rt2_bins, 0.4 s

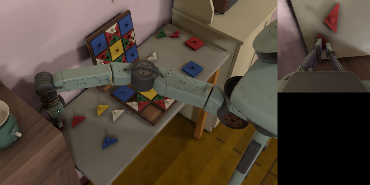R 797 396 38, 0 0 -100, -99 13 0, 10. Base. Camera 56 736 1133, 41 -48 -77, -77 -64 -1

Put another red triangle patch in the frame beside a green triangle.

0 117 107 158 128 128 130 255 128 128 128
